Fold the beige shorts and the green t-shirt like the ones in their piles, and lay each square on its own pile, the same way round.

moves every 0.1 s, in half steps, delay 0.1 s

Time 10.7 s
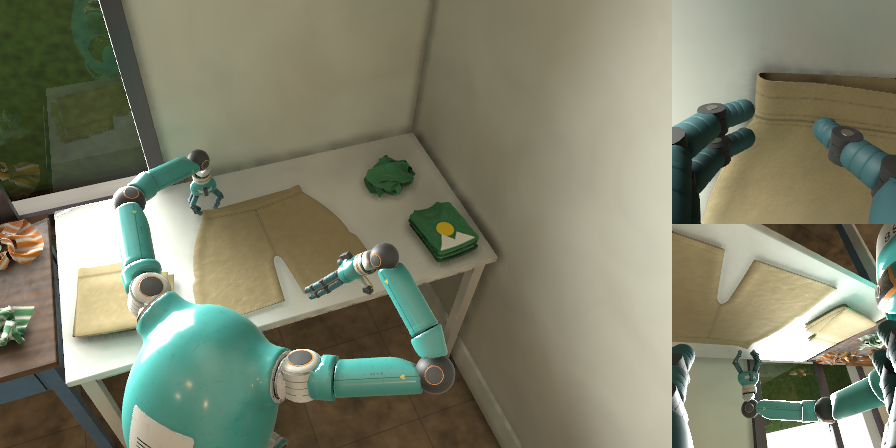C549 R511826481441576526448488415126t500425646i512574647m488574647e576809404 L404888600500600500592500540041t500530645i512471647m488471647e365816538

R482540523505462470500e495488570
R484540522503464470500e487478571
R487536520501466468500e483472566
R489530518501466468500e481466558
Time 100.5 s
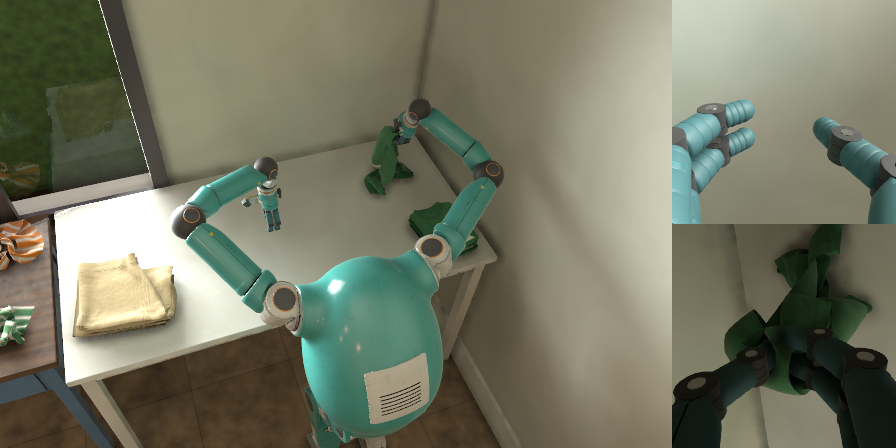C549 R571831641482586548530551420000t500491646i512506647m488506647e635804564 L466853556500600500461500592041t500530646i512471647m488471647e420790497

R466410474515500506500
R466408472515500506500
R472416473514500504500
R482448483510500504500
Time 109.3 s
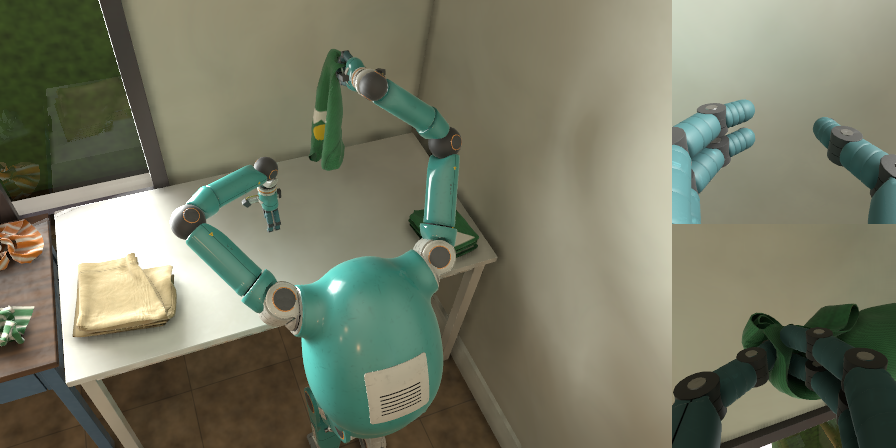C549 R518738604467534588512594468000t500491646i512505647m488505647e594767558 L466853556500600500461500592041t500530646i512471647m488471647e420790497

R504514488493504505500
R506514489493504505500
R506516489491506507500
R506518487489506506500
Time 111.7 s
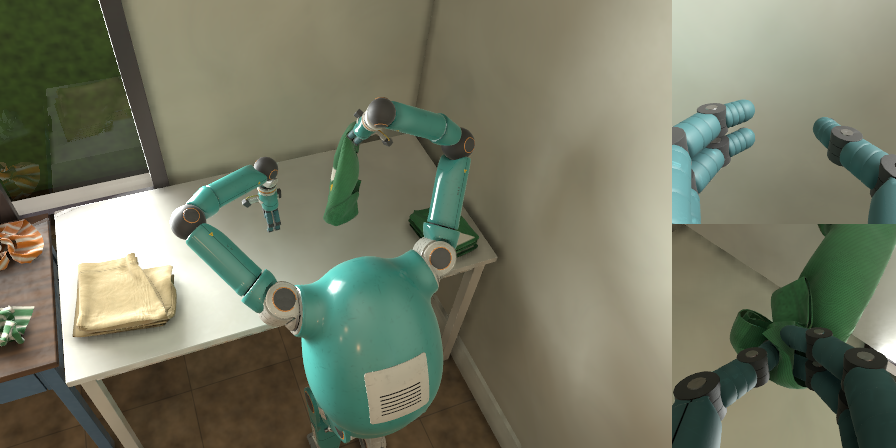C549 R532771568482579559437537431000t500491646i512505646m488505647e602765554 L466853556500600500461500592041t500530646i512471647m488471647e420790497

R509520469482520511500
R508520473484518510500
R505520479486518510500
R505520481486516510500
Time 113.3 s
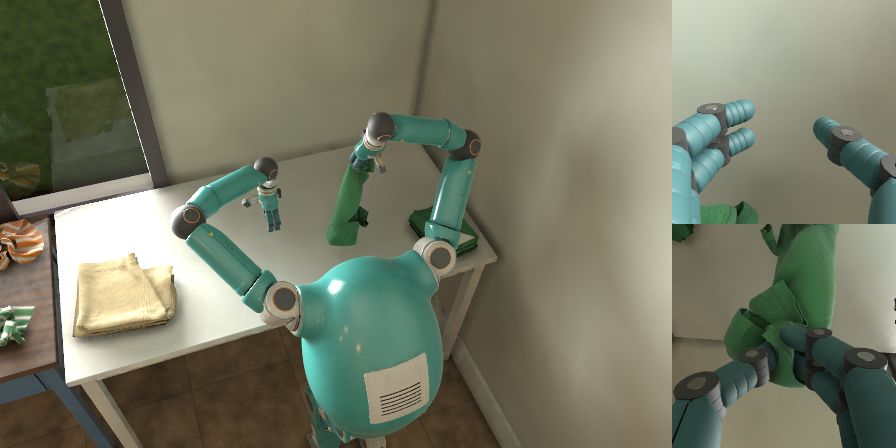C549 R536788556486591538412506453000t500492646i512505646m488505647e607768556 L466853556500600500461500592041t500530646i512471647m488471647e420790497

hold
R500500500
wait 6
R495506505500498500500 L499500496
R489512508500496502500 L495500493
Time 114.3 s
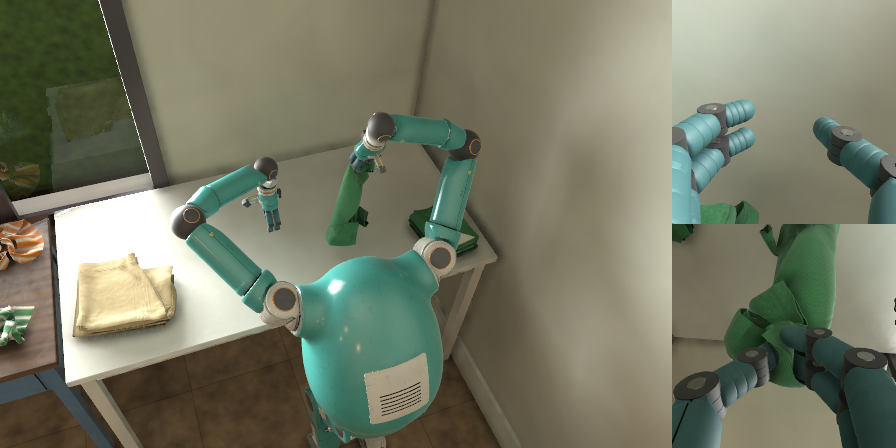C549 R536788556486591538412506453000t500492646i512505646m488505647e607768556 L466853556500600500461500592041t500530646i512471647m488471647e420790497

R486516512502496502500 L493500491
R486516514502496502500 L494500489
R486518514500494502500 L496500489
R483520516500494502500 L496500489
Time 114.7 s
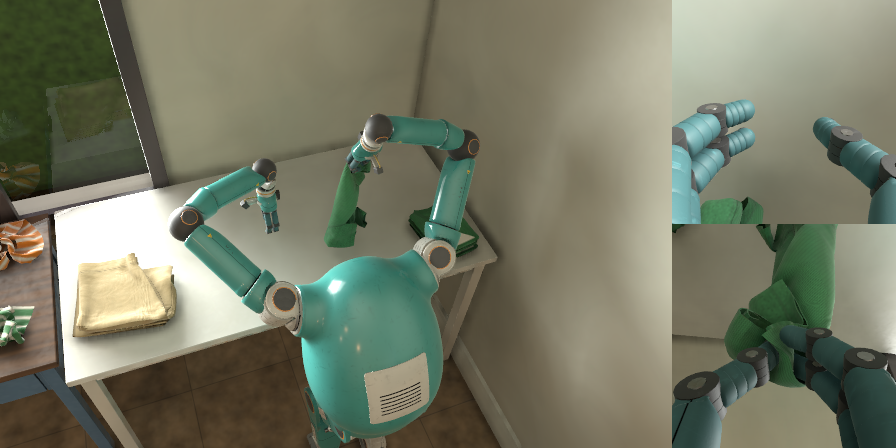C549 R533792558484591538413505451000t500492646i512505646m488505647e607769557 L465853554500600500461500592041t500530646i512471647m488471647e418790495

R483522518500494502500 L494500489
R479526517500494502500 L492500487
R477528519501494504500 L492500485
R476530523501492504500 L494500485
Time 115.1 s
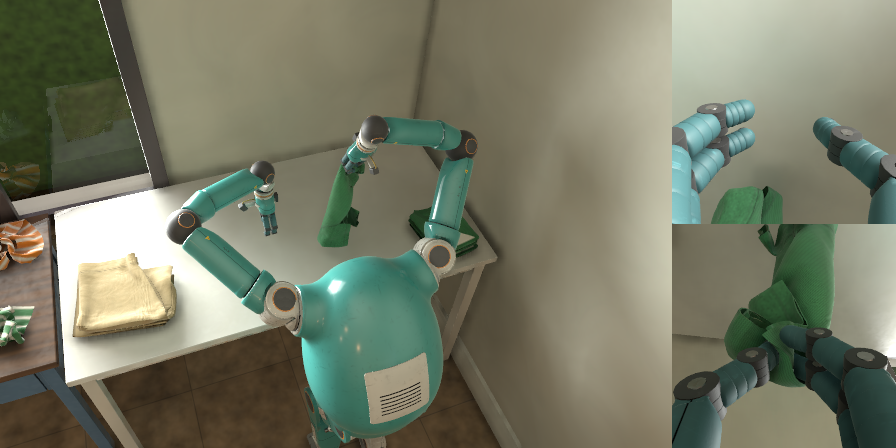C549 R529797562481591537415504447000t500492646i512505646m488505647e606772560 L463853551500600500461500592041t500530646i512471647m488471647e417790493

R474534526499492504500 L495500483
R471538528499494504500 L493500483500502500500
R467540529502494502500e492514513 L493500481
R465542531502494502500 L493500479
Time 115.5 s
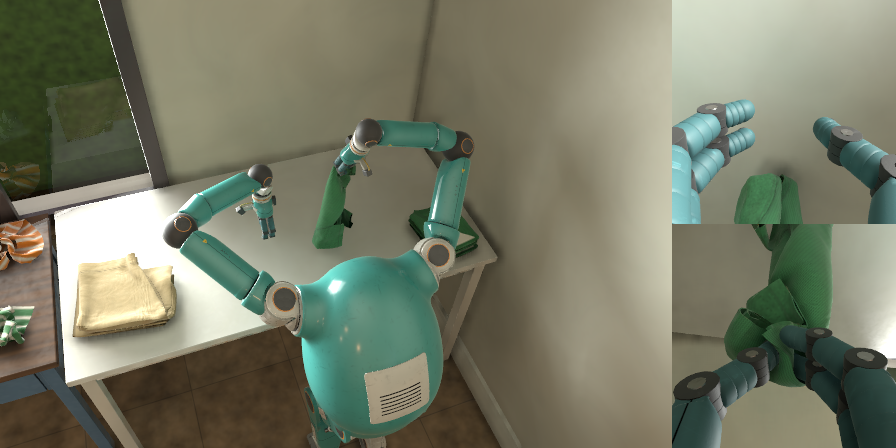C549 R523804567476590536418502442000t500492646i512505646m488505647e605776564 L462853548500600500462500592041t500530646i512471647m488471647e415790490

R464546533501492504500 L495500479
R462550536501492506500 L495502479
R459554538501492504500 L497502479
R458556538501492504500 L497502479
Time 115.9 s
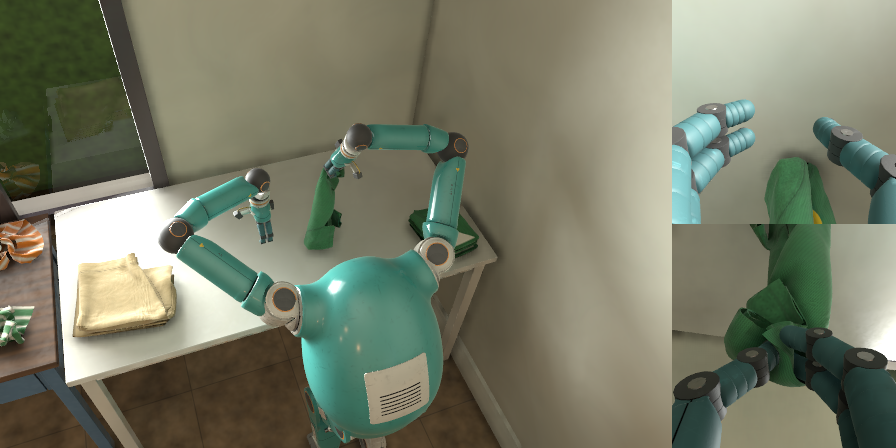C549 R515814574472589535422500438000t500492646i512505646m488505647e602781567 L461853543500600500462499592041t500530646i512471647m488471647e413791486

R455558539503492505500 L497502479
R455560541503492507500 L497502479
R455562541501492506500 L499502480498502500500
R455560543501492504500 L501502480
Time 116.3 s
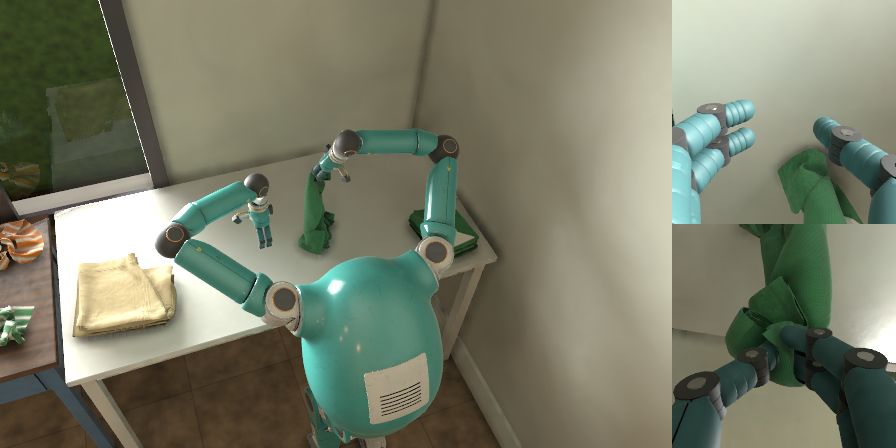C549 R505827583467588534426499433000t500492646i512505646m488505647e598788572 L460854539500600501462499592041t500530646i512471647m488471647e411791482

R453562543503492505500 L503502482
R453562543503492505500e471534516 L501502482
R455562543504494503500e468530513 L503502484
R455558541504496503500 L503502484
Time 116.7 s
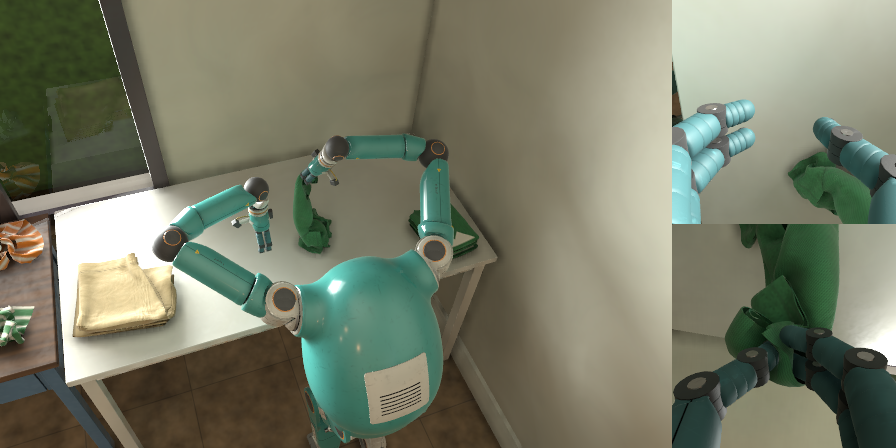C549 R495840592463587533430497429000t500492646i512505646m488505647e591796576 L461854535500600500463500593041t500530646i512471647m488471647e410792479

R455556539506496503500 L502502486
R457560540506496501500 L504504488
R458554538504496501500 L508502491
R460550536504496503500 L509502491
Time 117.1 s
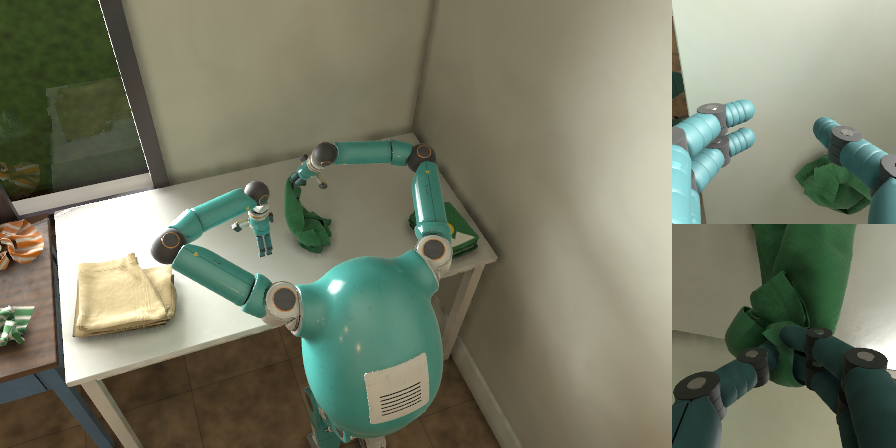C549 R485853600461585535432499426000t500492646i512505646m488505647e583803579 L461855532500600500463500593041t500530646i512471647m488471647e410791478

R464548533504496503500 L511502492
R467546531504498501500 L515504494
R467542529504498501500 L517504497
R469540527504498501500 L515504496
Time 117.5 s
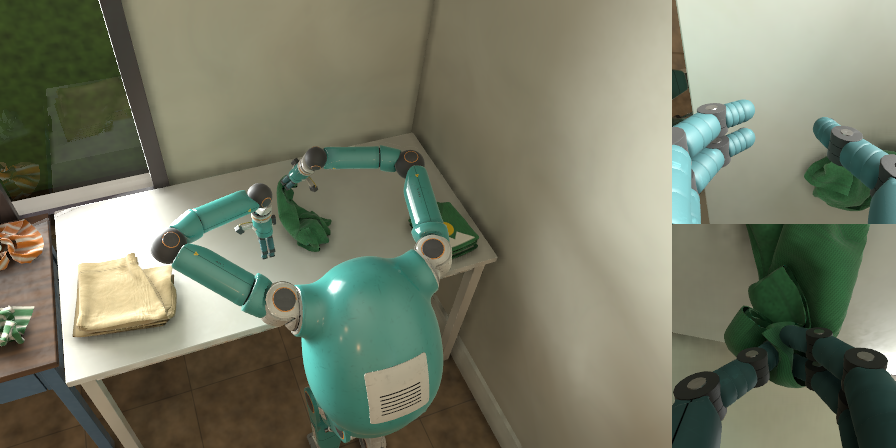C549 R477863608459584536434500425000t500492646i512505646m488505647e575811580 L464855530500600500463500593041t500530646i512471647m488471647e410791478

R474534524504498501500 L515502496
R474532522504498503500 L517502497
R476530521504498503500 L514504498
R481528519502498500500 L512504500
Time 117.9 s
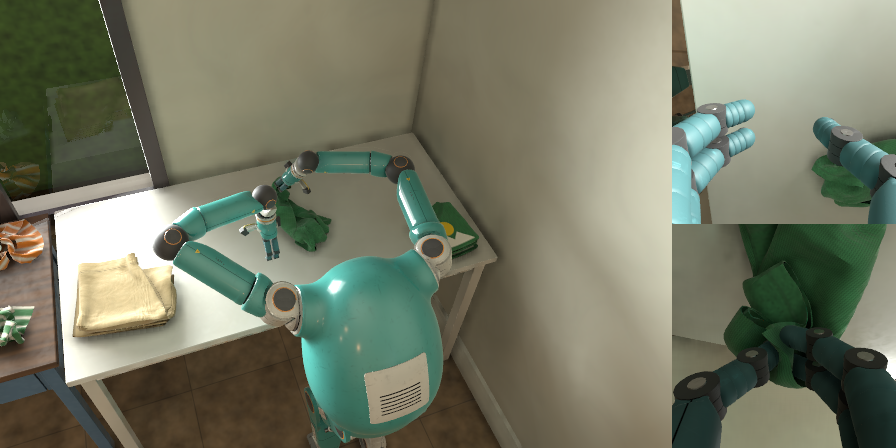C549 R471871613458583537436502424000t500492646i512505646m488505647e569816579 L467856529500600500463500593041t500530646i512471647m488471647e411791481

R481524515502498500500 L512502500e507492507
R483520516502498500500e479510495 L512502498e507492505
R486520514502498500500 L511502498
R486516512 L508502499
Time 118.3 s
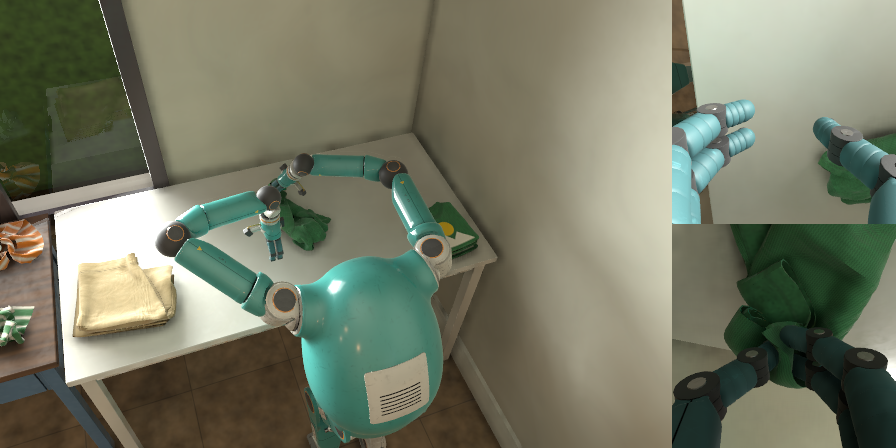C549 R466877617458583537437503423000t500492646i512505646m488505647e564820578 L470857529500600500463500593041t500530646i512471647m488471647e412789482

R486518510 L508502501
R488514510502500500500 L508502499
R493510505
hold
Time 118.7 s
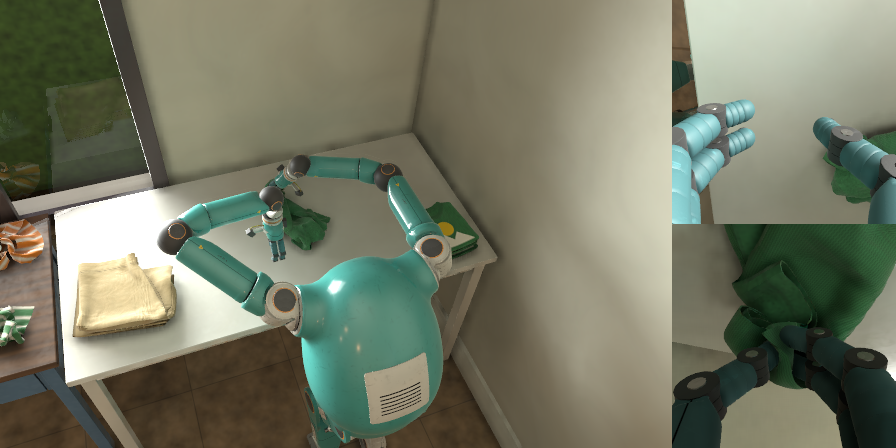C549 R463880619457582538437503422000t500492646i512505646m488505647e560823577 L472857529500600500463500593041t500530646i512471647m488471647e413789484

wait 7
Rt500528483i500479489m500477487
Rt500515491i500492494m500490493
Rt500491499i500513500m500512499
Rt500476500i500521500m500524499
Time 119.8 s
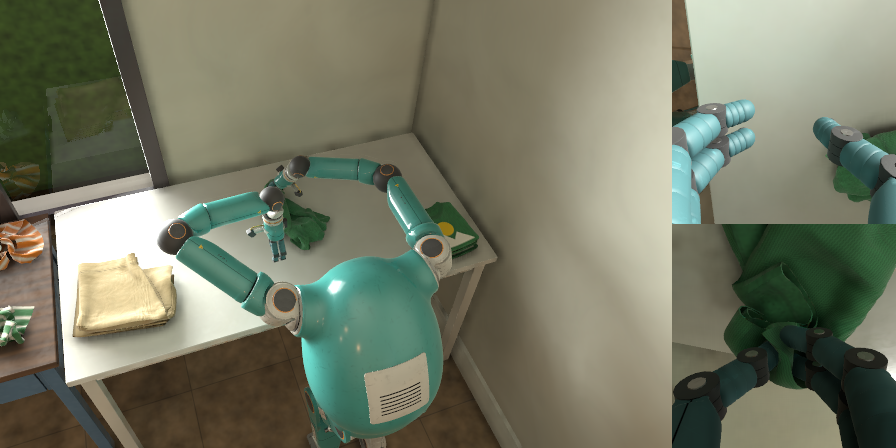C549 R463881619457582538437504422000t500492646i512506646m488506647e560823577 L472857529500600500463500593041t500530646i512471647m488471647e413789484

Rt500472501i500526501m500525500
Rt500480500i500520500m500520500
Rt500492500i500511500m500510500
Rt500499500i500504500m500503500
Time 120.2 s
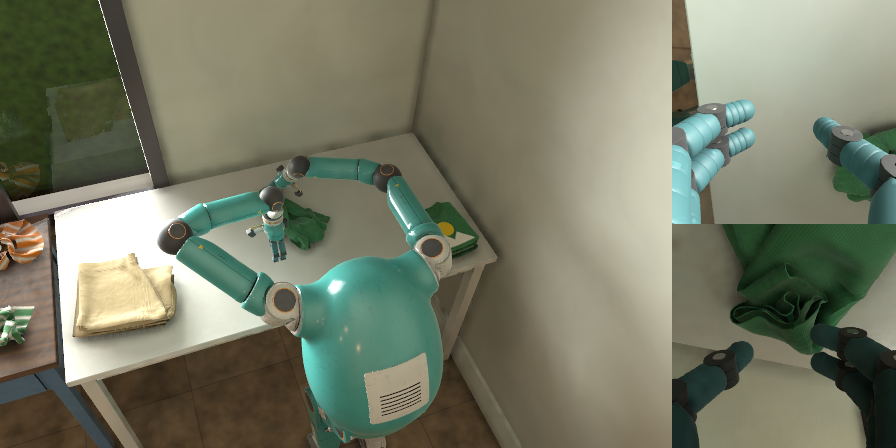C549 R463881620457582538437504422046t500467646i512529647m488530647e560823577 L472857529500600500463500593041t500530646i512471647m488471647e413789484

hold
hold
hold
hold
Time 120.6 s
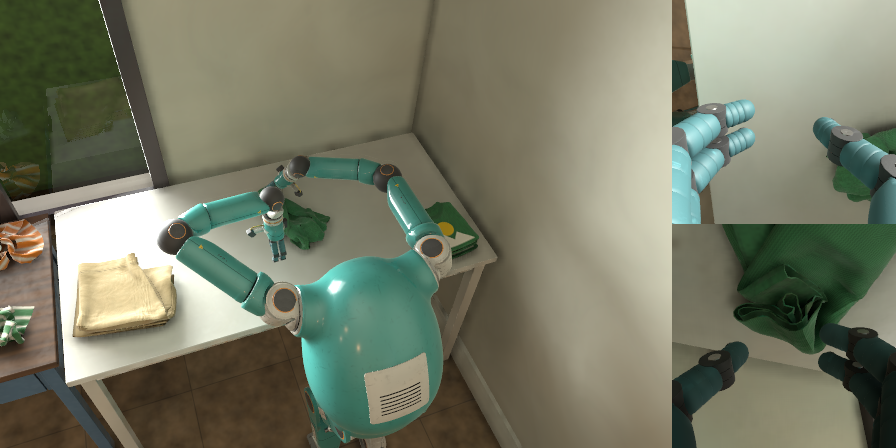C549 R463881620457582538437504422050t500465646i512533647m488533646e560823577 L472857529500600500463500593041t500530646i512471647m488471647e413789484

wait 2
R498498502
R493490505 L502500502
R489480508 L503500507
R486476510500498500500 L505500507
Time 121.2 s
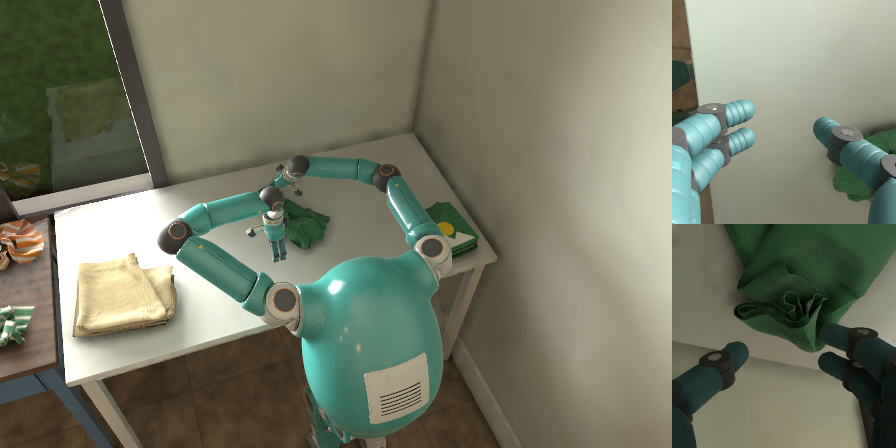C549 R463880620457582538437504422050t500466646i512533647m488533646e559823577 L472857529500600500463500593041t500530646i512471647m488471647e413789484

R488474510 L505500507502498500500
R490472511 L505500507
R491470507 L505498509500498500500
R495470503498498498500 L505500509500498498500
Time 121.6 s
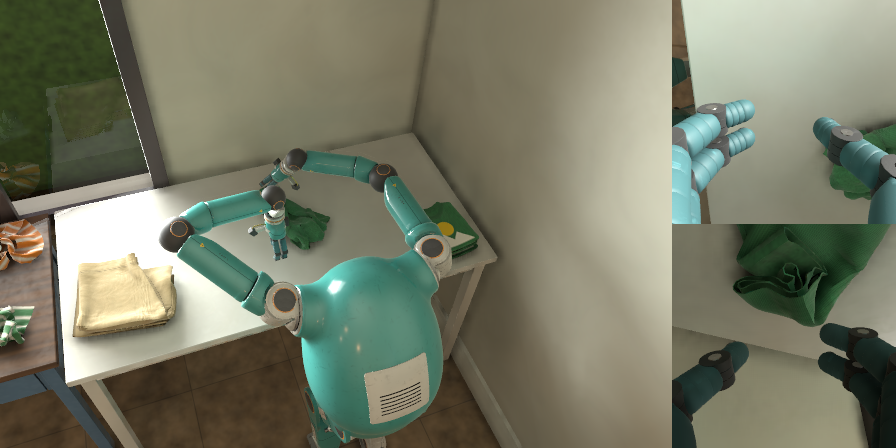C549 R460874622457582538438504422050t500466646i512533647m488533646e556821575 L473857531500600500462500592041t500530646i512471647m488471647e414789486

R502466502499496494500 L507500509500496498500
R513458496497490491500 L508500511500496500500
R524454490496488487500 L508500511500494500500
R538452488496486485500 L510500514500494500500
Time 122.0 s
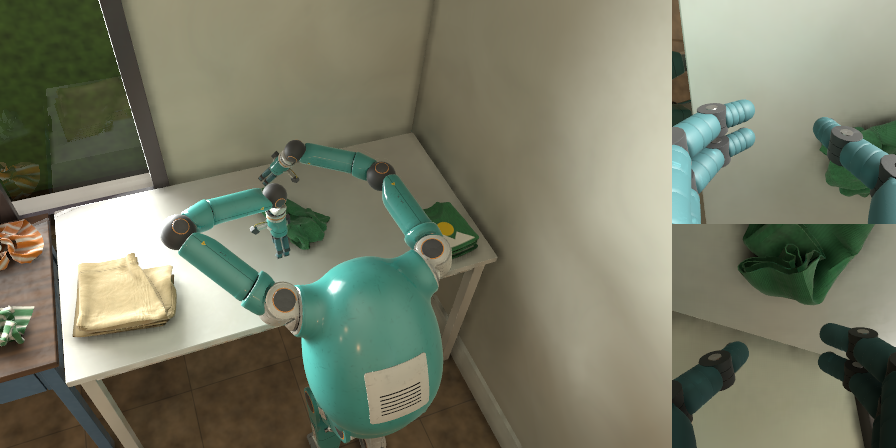C549 R461867622459584536441505419050t500466646i512533647m488533646e555817574 L474857533500600500460500591041t500530646i512471647m488471647e415789488

R548450481497484483500 L510500514500494500500
R560454477495484481500 L512502516500494500500
R565460474495482481500 L514502516500492500500
R567474476495480483500 L513502518500492500500
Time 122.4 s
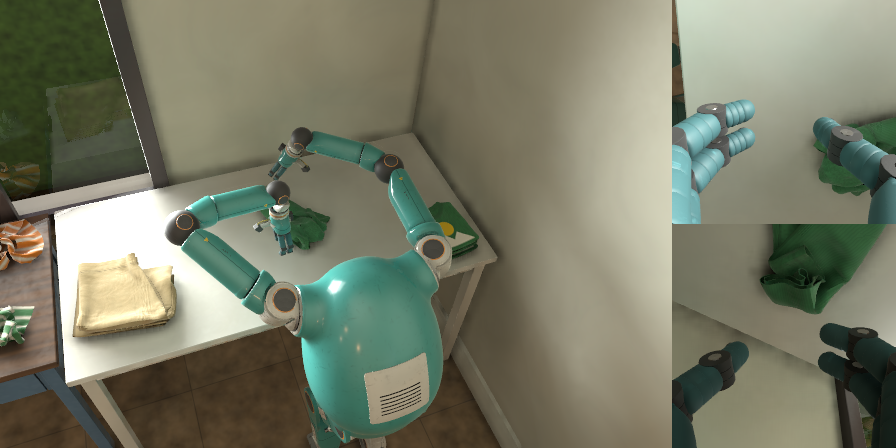C549 R471857619466589529451510413050t500466646i512533647m488533646e561810576 L477857536501600500456500590041t500530646i512471647m488471647e417788491

R562488478497476483500 L513502518502492500500
R562496480496472485500 L515502519502490500500
R562500478496468487500 L515502519500490500500
R564500478496468487500 L517502521500492500500
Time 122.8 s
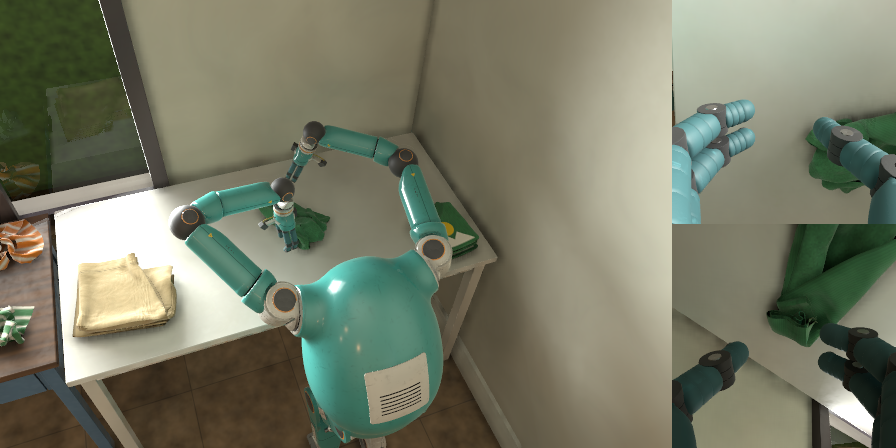C549 R485853614472594522468512406050t500466646i512533647m488533646e572807578 L480858540500600501449500586041t500530646i512471647m488471647e420788496

R564502478498468488500 L517502521500492500500e521492522
R562502478498466488500 L515502521500490500500
R564502478498466488500 L517504519500490500500
R562502478496468487500 L517506519500490500500
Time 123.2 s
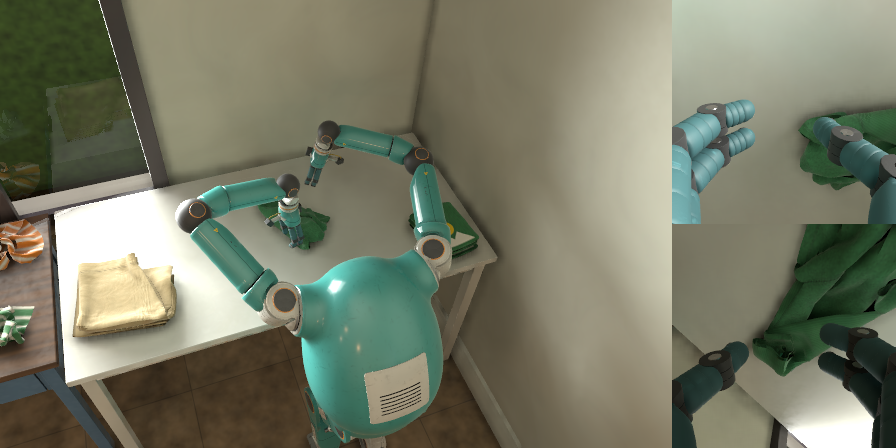C549 R499854609477596514494513401050t500466646i512533647m488533646e584806580 L483858544500600500444500583041t500530646i512471647m488471647e424787500

R562504480496468487500 L515504519500492500500
R558506479498470488500e543494497 L515504519500492500500
R556506481498470489500e541492494 L515504519500492500500
R553506482498472489500 L516504517502492500500
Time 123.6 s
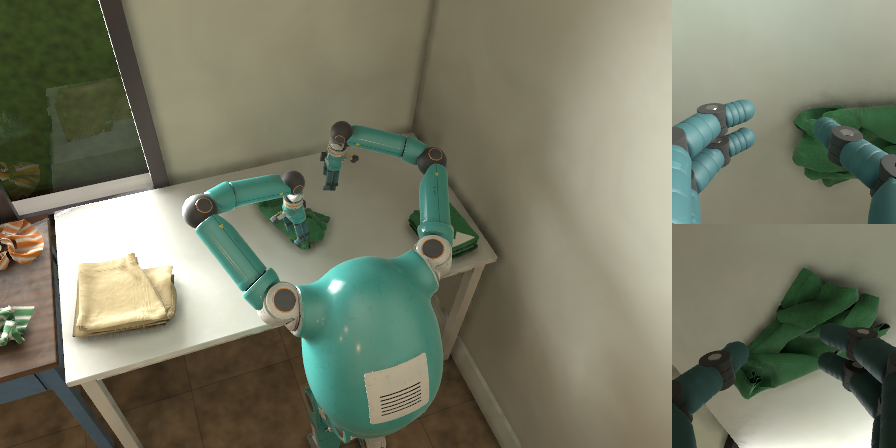C549 R513854604483598508518511402050t500466646i512533647m488533646e594806580 L487859548500600500438500579041t500530646i512471647m488471647e427787505

R551506484498474489500 L514504516502492500500
R547508483498476489500 L514506514500492500500
R543506485497476491500 L512504514500494500500
R539508486497478491500 L511504510500494500500
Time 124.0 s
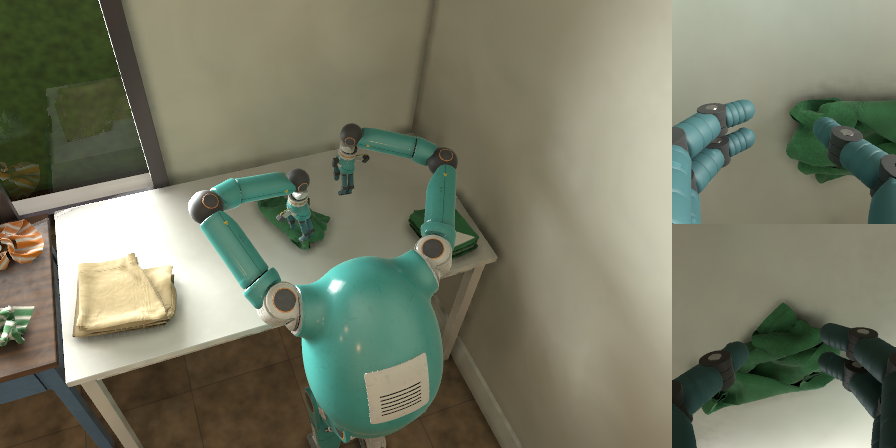C549 R524856600489599503538507408050t500466646i512533647m488533646e602805578 L490860552500600501434500575041t500530646i512471647m488471647e431787508

R536508490499482492500 L511504510500494500500
R532508489499484494500 L511504510500496500500
R528506490499484494500 L509504509500496500500
R526506492499486494500 L507504507500496500500
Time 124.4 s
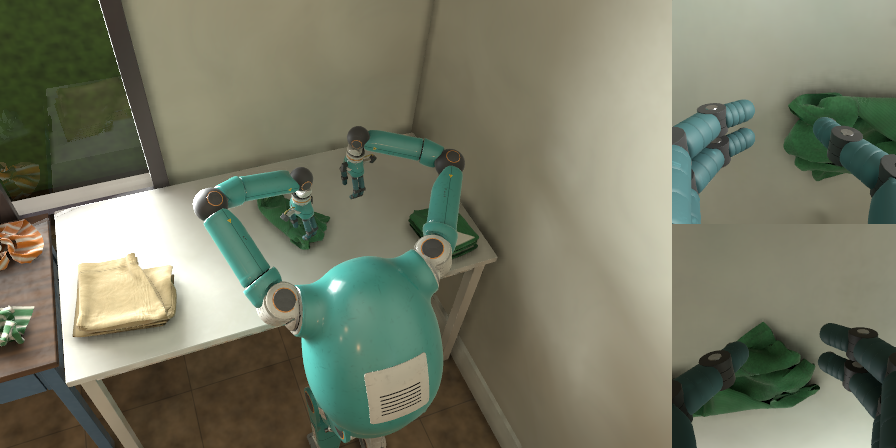C549 R532857597494600501552504414050t500466646i512533647m488533646e608806577 L492861554500600500431500572041t500530646i512471647m488471647e433787511

R523506494499488496500 L505502507500496500500
R519506493499490496500 L505502507
R517504493499490496500 L507502505500498500500
R517506495499490496500 L505502505
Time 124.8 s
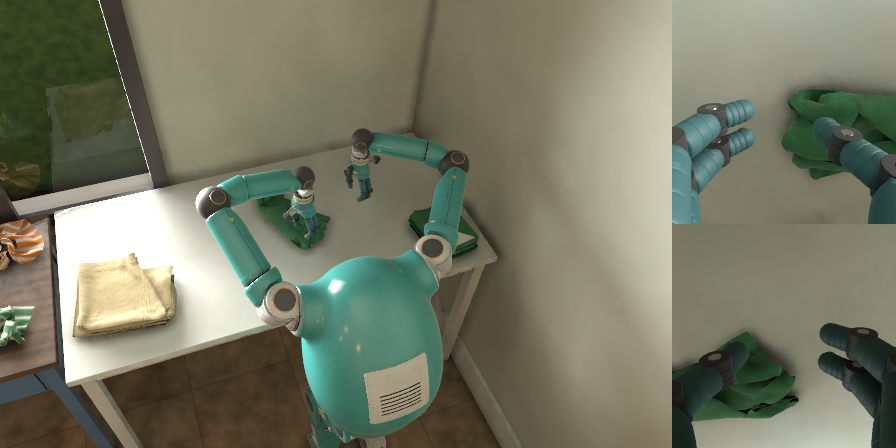C549 R538859595498600500560501420050t500466646i512533647m488533646e611806577 L494862556500600500429500570041t500530646i512471647m488471647e435788513

R515506496500492498500 L503502505500498500500
R509502497
R502500498 L502500500
hold
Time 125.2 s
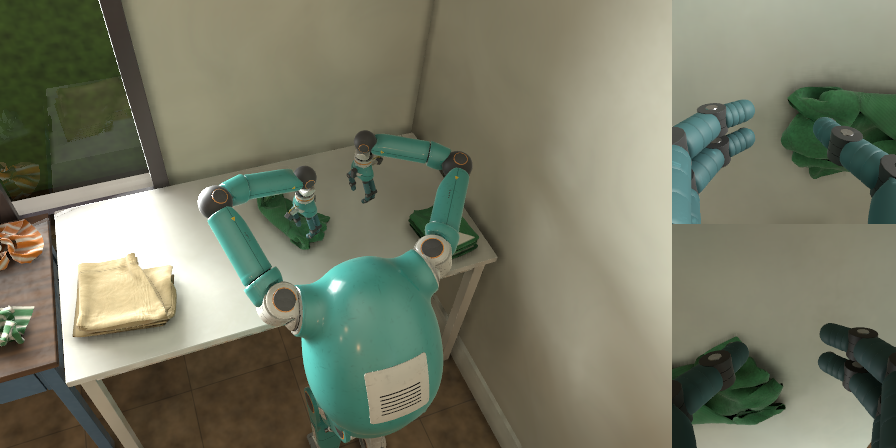C549 R540860595500600500564500423050t500466646i512533647m488533646e613806576 L494862557500600500428500569041t500530646i512471647m488471647e435788513

hold
R489504504t500505500i500495500m500495500 L501504504t500496500i500504500m500504500
R479506507 L500510510t500494498i500504499m500504499
R468510509498502500500t500505500i500495500m500495500 L500516514t500497500i500503500m500503500
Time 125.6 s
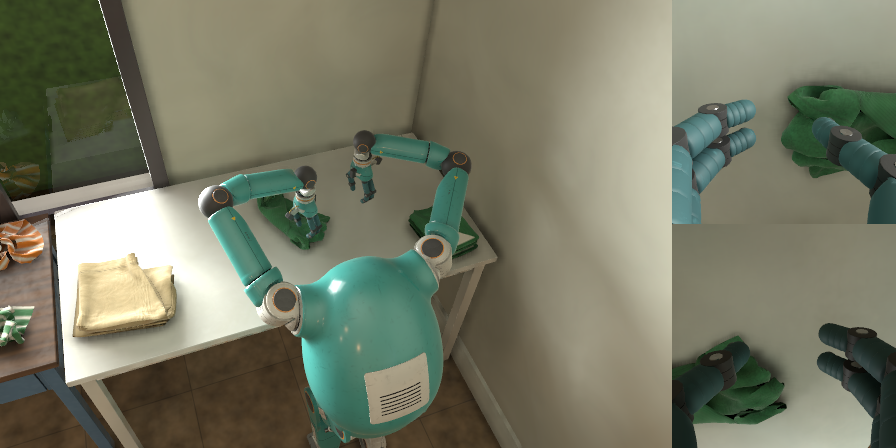C549 R539860595500600500564500423046t500468646i512531647m488531646e612807576 L495862557500600500428500569038t500528646i512473646m488473647e436788514

R460514512m500498500 L501520516500498498500t500494499i500504499m500504499
R451522514500504500500t500509498i500494499m500494499 L503524521t500490497i500508498m500508498
R445528515t500503500i500498500m500498500 L502530523t500501500i500500501m500500501
R443536515500504500500t500499500m500500501 L502536523m500498501
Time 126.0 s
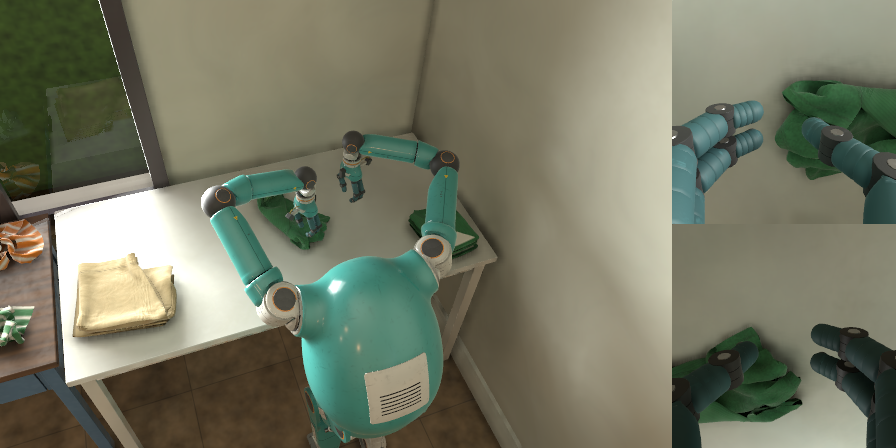C549 R529864598500600499562500422034t500475645i512526646m488526646e604809579 L495867561501600500427500569024t500520644i512479645m488479645e437791516

R443542513500506500500m500502501 L501540520m500496501
R448546510502506498500i500501500m500501500 L502542514t500503501i500498500
R455550503502504500500 L501540508
R464550498500504500500 L502540502e507512509
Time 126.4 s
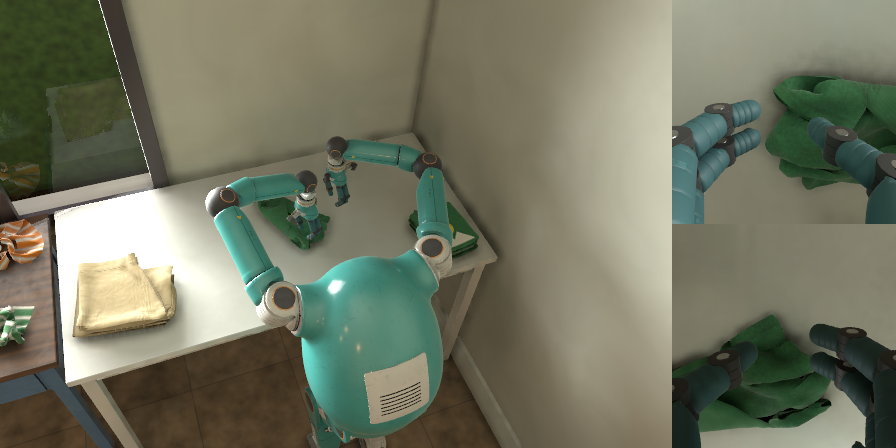C549 R518873600501600500560499420037t500472645i512526646m488527647e591813581 L495876565501600500427500569033t500526645i512475647m488475647e439796520

R472548498e471518502 L502536500e505510507
R478542497 L500530500
R484534497 L500524500
R492536497 L500524498
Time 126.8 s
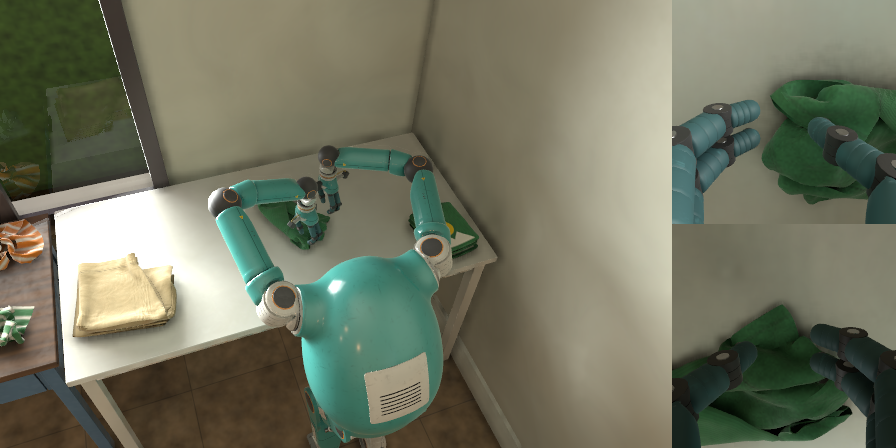C549 R512883599501600499558499419038t500472645i512527646m488527647e585817582 L495883565500600500427500569034t500526645i512475646m488475647e440798522

R494524499 L502514500
R496512499 L500508500
hold
R500500500
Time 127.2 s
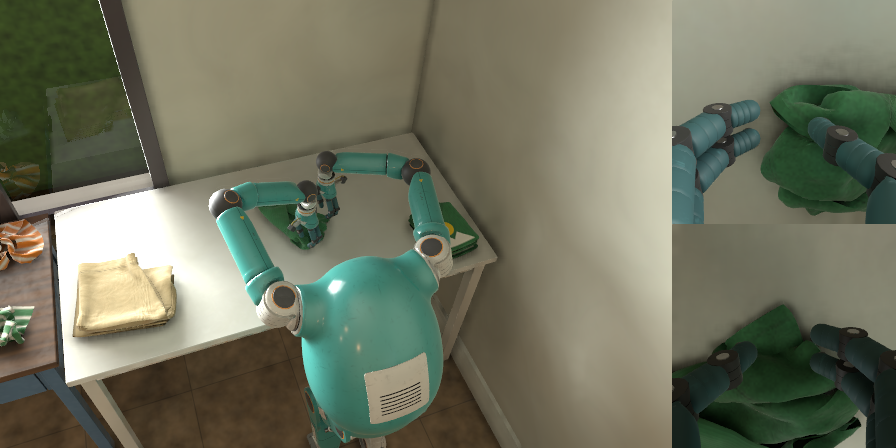C549 R511887599501600499558499419038t500472645i512527646m488527647e583821582 L495886565500600500427500569034t500526645i512475646m488475647e440801523

hold
hold
R500504502 L500504500
R499510504 L500510500
R499520506 L498520502
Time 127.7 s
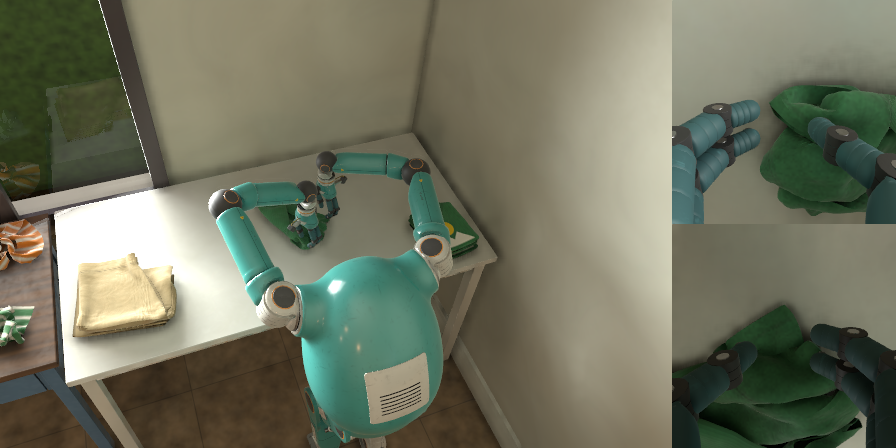C549 R511888599501600499558499419038t500472645i512527646m488527647e583821582 L495886565501600500427500569034t500526645i512475646m488475647e440801523

R499526508502500502500 L498524502
R497530506 L498530502
R499532504 L498532502
R500532502 L498532500
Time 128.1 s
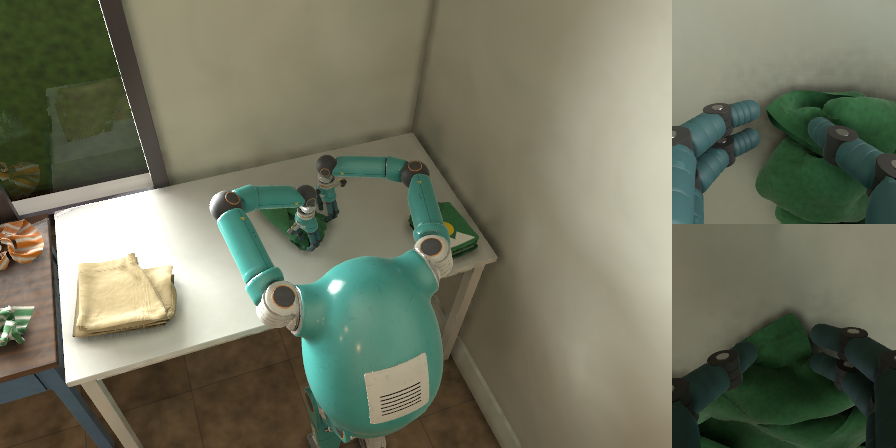C549 R510894600500600500558500419038t500472645i512527646m488527647e583823582 L495892566500600500427500569034t500526645i512475646m488475647e440804524

R500526502 L500526500
R500520500 L502520500
R500516500 L500514500
L500510498
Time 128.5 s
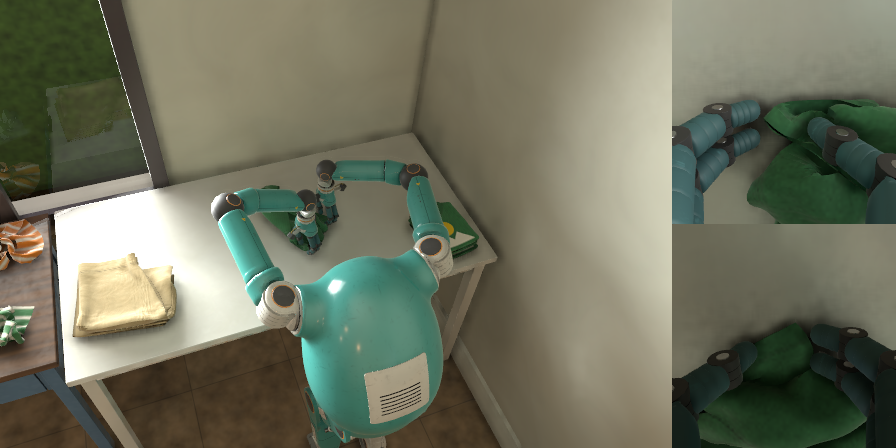C549 R510899601500600500558500419038t500472645i512527646m488527647e582827582 L495897566500600501427500569033t500526645i512475646m488475647e440807525

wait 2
L498508498498500500500t500501501
hold
Rt500504500i500495500m500495500 Lt500497501i500505500m500505500
Lt500496501
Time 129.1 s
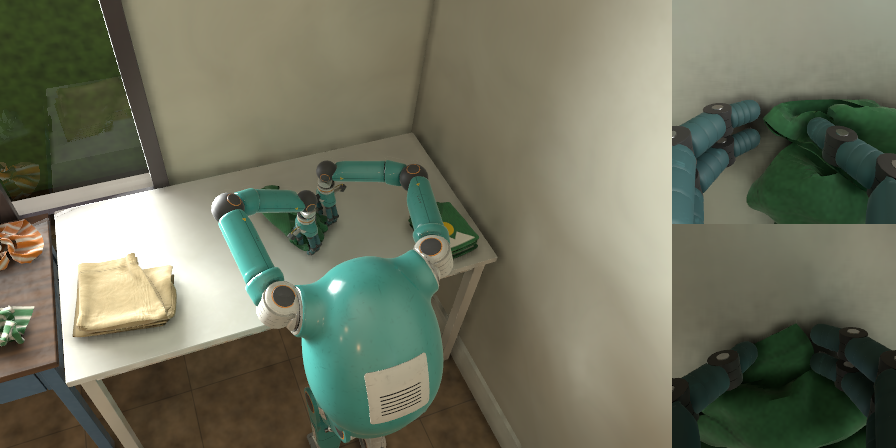C549 R510899601499600500558501419037t500472645i512527646m488527646e582827582 L495897566500600501427499569033t500525645i512475646m488475647e440807525

Rt500504500 Li500505500m500505500
Rt500504500i500495500m500495500 Lt500500501i500505500m500505500
Rt500504500i500495500m500495500 Lt500501500i500505500m500505500
Rt500504500m500495500 Li500505500m500505500
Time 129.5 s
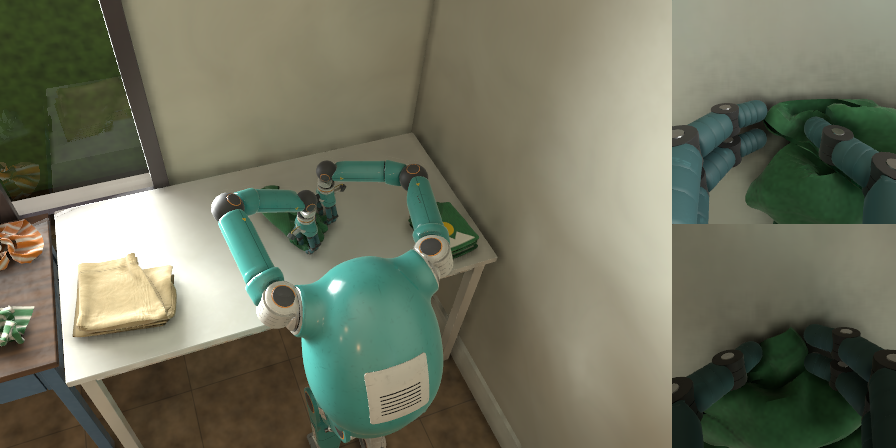C549 R510899601499600500558501419028t500476645i512522646m488522646e582827582 L495897566500600502427499569026t500524646i512480647m488480647e440807525

Rt500504500i500495500m500495500 Li500505500m500505500
Rt500504500i500495500m500495500 Li500505500m500505500
Ri500495500m500495500 Li500505500m500505500
Rt500504501i500495500m500495500 Li500505500m500505500
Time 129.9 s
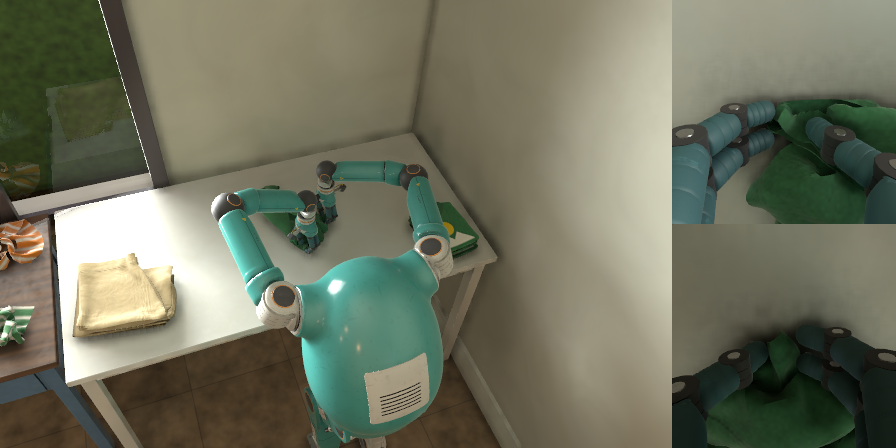C549 R510899601499600500558501419018t500481645i512516646m488516647e582827582 L495897566500600501427499569021t500524645i512486647m488486647e440807525

Ri500495500m500495500 Li500505500m500505500
Rt500504500i500495500m500495500 Li500505500m500505500
Rt500505500i500495500m500495500 Li500505500m500505500
Rt500505500i500495500m500495500 Li500505500m500505500
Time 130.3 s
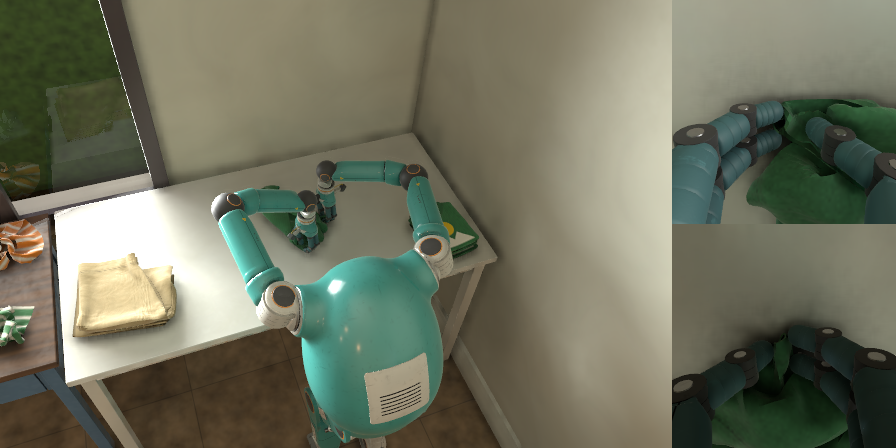C549 R510899601499600500558501419009t500484646i512510647m488510647e582827582 L495897566500600501427499569015t500525645i512492647m488492647e440807525

Rt500505500i500495500m500495500 Li500505500m500506500
Rt500505500i500495500m500494500 Li500506500m500505500
Rt500503500i500494500m500494500 Lt500492498i500506497m500506497
Rt500503499i500497499m500496499 Lt500480493i500513492m500513492
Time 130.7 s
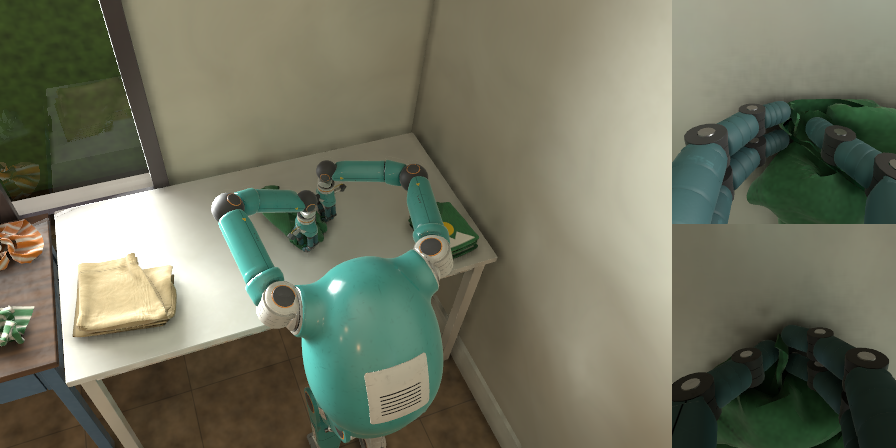C549 R510899601499600500558501419001t500488646i512506647m488507648e582827582 L495897566500600501427499569010t500525645i512497647m488498647e440807525

Rt500515493i500488494m500487494 Lt500471487i500519488m500519488
Rt500525486i500480489m500480489
Rt500531482i500476487m500475486 Lt500479490
Ri500477487m500476486
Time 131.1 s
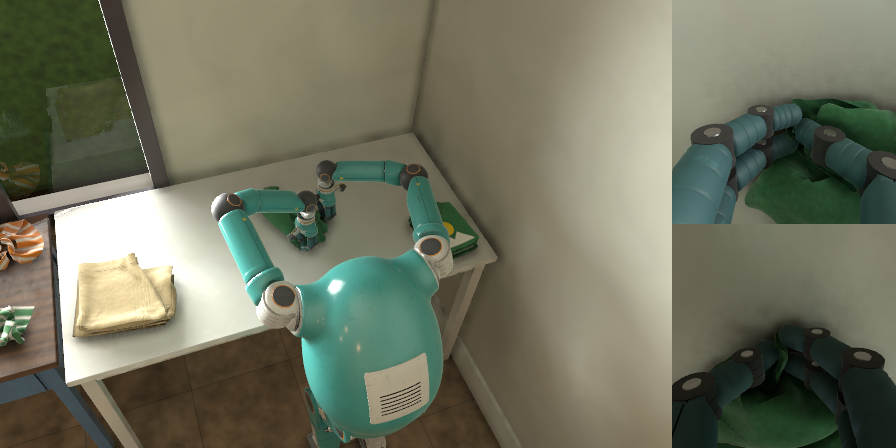C549 R510899601499600500558501419000t500488646i512504647m488505648e582827582 L495898566500600501427499569000t500515643i512504643m488504643e440807525

hold
hold
Rt500526484
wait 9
R502498500 L500498500
